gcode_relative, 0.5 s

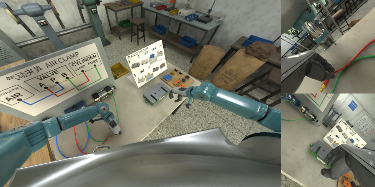R 377 -297 163, 0 0 -100, 91 42 0, 20, tips 15 29 124, 24 64 125, 6 65 125. L 270 121 30, 2 1 -100, 82 57 3, 0, tips 15 -37 126, 25 -50 126, 7 -52 126. Base. Camera 93 -13 716, 55 -10 -83, -18 -98 0

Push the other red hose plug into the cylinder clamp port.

T1 G91 G1 X0.0 Y0.0 Z0.0 A0.0 B0.0 C0.0 S20.0
T2 G91 G1 X47.6 Y22.6 Z53.2 A-2.7 B-1.4 C18.7 S0.0
T2 M100 (thumb) 0.2 -1.2 0.0
T2 M100 (middle) -0.7 0.9 0.2
